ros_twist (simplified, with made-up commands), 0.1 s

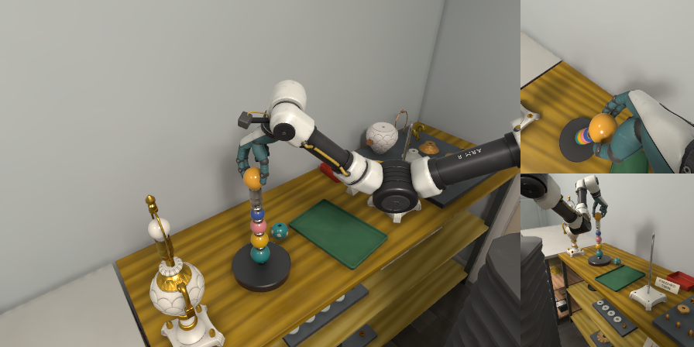R 560 -418 349, 6 23 -97, 57 -80 -16, 48, tips 15 14 124, 24 77 125, 6 77 125, -10 41 58, -21 41 52. Base. Camera 578 289 855, -4 -82 -58, -99 9 -6

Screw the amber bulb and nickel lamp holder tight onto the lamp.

twist: {linear: {x: 0.000, y: 0.000, z: 0.000}, angular: {x: 0.04, y: -0.01, z: -1.26}}
gripper: {position: 0.033}
thumb: {thumb_x: 0.000, thumb_y: 0.000, thumb_z: 0.000}
index: {index_x: 0.000, index_y: 0.000, index_z: 0.000}
middle: {middle_x: 0.000, middle_y: 0.000, middle_z: 0.000}
ring: {ring_x: -0.004, ring_y: 0.004, ring_z: -0.010}
little: {little_x: 0.000, little_y: 0.000, little_z: 0.000}
cmd_vel: {linear: {x: 0.000, y: 0.000}, angular: {z: 0.00}}
